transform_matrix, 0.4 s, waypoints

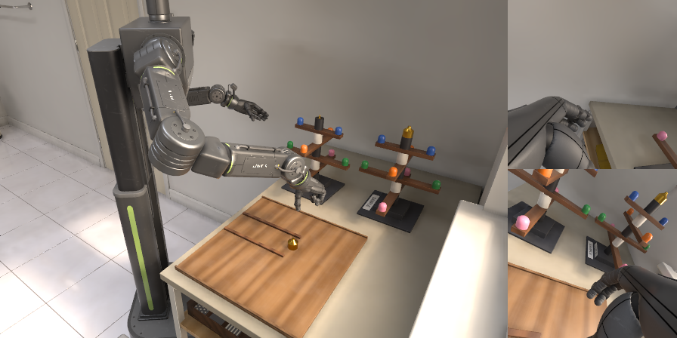R 463 -312 148, -3 6 -100, 89 45 1, 50, tips 12 8 104, 20 71 105, 5 71 105, -8 34 55, -17 33 50. L 370 259 200, 61 -61 -51, -63 -76 15, 81, tips 13 10 103, 18 -89 104, 3 -90 105, -11 -90 102, -24 -88 86. Base. Camera 257 -1151 742, 5 87 -49, 100 -6 -1
right matrix: -0.453 0.891 -0.025 0.463 0.889 0.453 0.061 -0.312 0.066 0.005 -0.998 0.148; gripper: 0.050; thumb: 0.012 0.008 0.104; index: 0.020 0.071 0.105; middle: 0.005 0.071 0.105; ring: -0.008 0.034 0.055; little: -0.017 0.033 0.050
left matrix: 0.479 -0.635 0.607 0.370 -0.228 -0.757 -0.612 0.259 0.848 0.155 -0.507 0.200; gripper: 0.081; thumb: 0.013 0.010 0.103; index: 0.018 -0.089 0.104; middle: 0.003 -0.090 0.105; ring: -0.011 -0.090 0.102; little: -0.024 -0.088 0.086
base: 0.000 0.000 0.000

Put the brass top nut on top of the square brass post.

right matrix: -0.431 0.902 0.000 0.426 0.902 0.431 0.000 -0.346 0.000 0.000 -1.000 0.069
left matrix: 0.479 -0.635 0.607 0.370 -0.228 -0.757 -0.612 0.259 0.848 0.154 -0.507 0.200
